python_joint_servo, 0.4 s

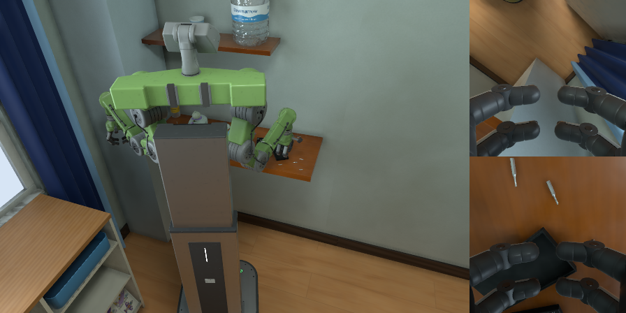R joints 33 -28 57 81 137 130 -52, 393 -382 965, 13 -1 -99, -88 45 -12, 14, tips 18 -15 130, 18 15 130, -18 14 130, -18 -15 130. L joints 45 -15 75 59 105 165 -10, 368 484 1069, 1 0 -100, -34 94 0, 14, tips 18 15 131, 18 -14 130, -18 -14 130, -18 15 130. Torso joints 837. Base. Camera -1094 -211 2093, 79 5 -61, 3 -100 -4
right.servo_j([0.579, -0.487, 0.993, 1.411, 2.388, 2.265, -0.909])
right.gripper.move(0.014)
right.move_thumb(0.018, -0.015, 0.130)
right.move_index(0.018, 0.015, 0.130)
right.move_middle(-0.018, 0.014, 0.130)
right.move_ring(-0.018, -0.015, 0.130)
left.servo_j([0.789, -0.270, 1.310, 1.029, 1.835, 2.880, -0.183])
left.gripper.move(0.014)
left.move_thumb(0.018, 0.015, 0.131)
left.move_index(0.018, -0.014, 0.130)
left.move_middle(-0.018, -0.014, 0.130)
left.move_ring(-0.018, 0.015, 0.130)
torso.move(0.837)
base.move(0.000, 0.000, 0.000)

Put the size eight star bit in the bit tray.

right.servo_j([0.753, -0.564, 1.138, 1.295, 2.314, 2.324, -1.520])
right.move_middle(-0.018, 0.015, 0.130)
left.move_thumb(0.018, 0.016, 0.130)
left.move_index(0.018, -0.015, 0.130)
left.move_middle(-0.018, -0.015, 0.130)
